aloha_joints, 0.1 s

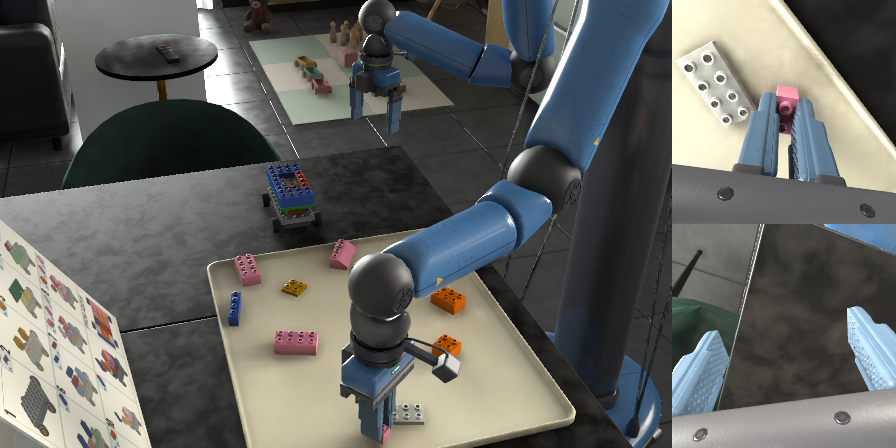R joints 29 -19 130 0 -111 -59, 283 -328 839, 1 -1 -100, -50 87 -1, 94. L joints 28 23 71 0 -94 -79, 520 450 782, 0 0 -100, 78 62 0, 14. Torso joints 673. Base. Camera 747 1131 1542, -21 -82 -53, -97 26 -1
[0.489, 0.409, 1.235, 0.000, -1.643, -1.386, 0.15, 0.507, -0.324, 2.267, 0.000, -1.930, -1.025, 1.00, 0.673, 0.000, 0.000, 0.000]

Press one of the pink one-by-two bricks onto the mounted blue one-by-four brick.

[0.466, 0.388, 1.327, -0.001, -1.713, -1.371, 0.00, 0.509, -0.324, 2.267, 0.001, -1.930, -1.027, 1.00, 0.673, 0.000, 0.000, 0.000]
